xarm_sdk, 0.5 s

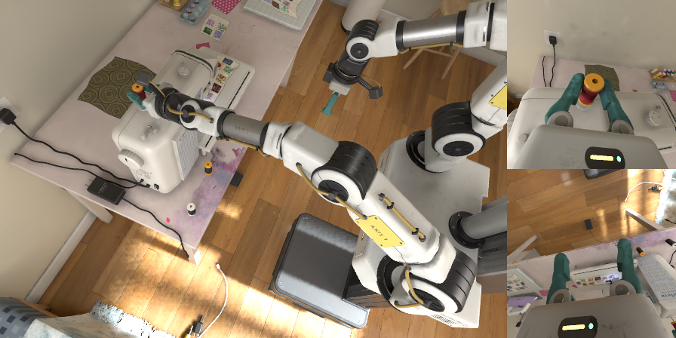R 355 -190 316, 0 0 -100, 0 100 0, 72. L 785 40 340, 92 -18 -34, -19 -98 0, 20. Camera 413 401 950, 7 -44 -90, -91 -39 12
right.set_servo_cartesian([355.1, -190.0, 315.6, 179.9, -0.1, 180.0])
right.set_gripper_position(850)
left.set_servo_cartesian([784.7, 39.8, 339.7, 179.2, -70.1, -9.9])
left.set_gripper_position(238)

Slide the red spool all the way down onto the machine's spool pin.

right.set_servo_cartesian([354.8, -189.8, 315.8, 180.0, -0.1, 180.0])
left.set_servo_cartesian([784.1, 40.0, 322.2, 179.3, -70.1, -9.9])
left.set_gripper_position(207)
